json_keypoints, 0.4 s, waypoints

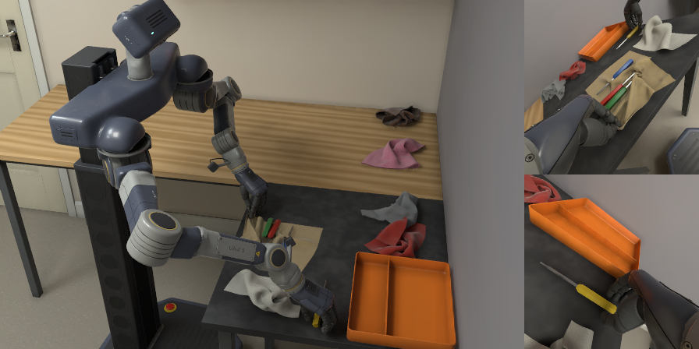R 573 -237 18, 0 7 -100, 100 7 0, 28, tips 15 26 125, 21 68 126, 4 68 126, -13 68 122, -27 70 110. L 280 141 27, -2 -8 -100, -96 28 0, 0, tips 17 -53 121, 26 -54 127, 4 -43 123, -13 -47 122, -27 -49 109. Base. Camera 761 -1295 1129, -25 81 -54, 96 29 -1
{"right": {"points": [572.9, -244.9, 137.5, 549.1, -238.7, 17.6, 596.6, -235.4, 17.8], "thumb": [15.2, 25.5, 124.7], "index": [21.1, 68.1, 125.6], "middle": [4.1, 68.4, 125.5], "ring": [-12.9, 67.8, 121.9], "little": [-27.3, 70.1, 109.6]}, "left": {"points": [282.7, 150.7, 147.0, 270.2, 144.1, 27.4, 289.4, 138.5, 27.4], "thumb": [16.6, -52.5, 121.2], "index": [26.2, -54.4, 126.9], "middle": [4.4, -42.8, 122.9], "ring": [-12.8, -46.6, 121.8], "little": [-27.1, -48.8, 109.3]}, "base": [0.0, 0.0, 0.000]}

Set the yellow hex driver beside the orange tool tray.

{"right": {"points": [566.2, -239.9, 179.2, 542.4, -233.9, 59.3, 589.8, -230.3, 59.5], "thumb": [15.1, 25.7, 124.7], "index": [21.1, 67.9, 125.6], "ring": [-12.9, 68.0, 121.9], "little": [-27.3, 70.3, 109.6]}, "left": {"points": [282.6, 150.6, 147.0, 270.1, 144.0, 27.4, 289.3, 138.3, 27.4], "thumb": [17.0, -64.2, 115.7], "index": [19.6, -35.7, 119.2], "middle": [5.0, -41.4, 122.6], "ring": [-12.8, -46.5, 121.8]}}
